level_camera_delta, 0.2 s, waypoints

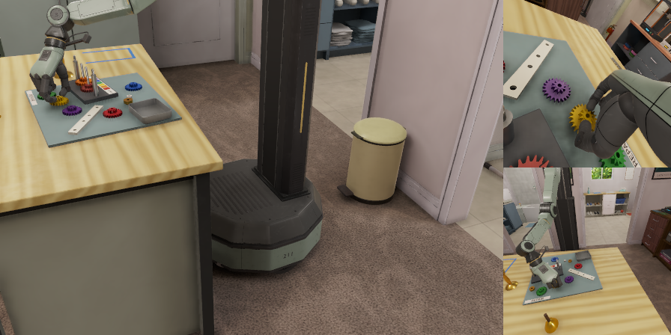R -615 652 1465, 8 100 -2, -37 1 -93, 12, tips 22 34 129, 24 76 131, 8 54 76, -14 51 67. Base. Camera 1418, 1 52 85, 100 -2 0

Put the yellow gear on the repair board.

R500507501500501501488t501506497i500494497m500499500r500500500
